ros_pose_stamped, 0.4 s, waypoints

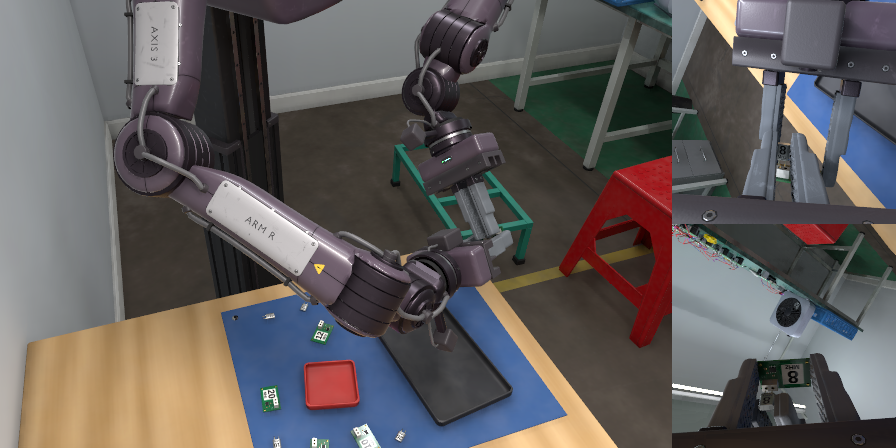R 481 -115 165, 18 97 -18, -83 6 -55, 39. L 474 -126 193, 66 -38 -65, -71 -2 -71, 10. Base. Camera 653 -763 715, -43 64 -63, 83 56 0
right_pose: {position: {x: 0.4807, y: -0.1145, z: 0.1653}, orientation: {x: -0.641, y: 0.421, z: 0.248, w: 0.592}}
right_gripper: {position: 0.0390}
left_pose: {position: {x: 0.4741, y: -0.1258, z: 0.1931}, orientation: {x: -0.596, y: 0.685, z: -0.395, w: 0.139}}
left_gripper: {position: 0.0096}
base: {forward: 0.0000, left: 0.0000, turn_left: 0.000}

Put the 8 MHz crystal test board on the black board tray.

right_pose: {position: {x: 0.4807, y: -0.1146, z: 0.1652}, orientation: {x: -0.641, y: 0.421, z: 0.248, w: 0.592}}
right_gripper: {position: 0.0295}
left_pose: {position: {x: 0.4743, y: -0.1235, z: 0.1915}, orientation: {x: -0.599, y: 0.685, z: -0.393, w: 0.132}}
left_gripper: {position: 0.0048}
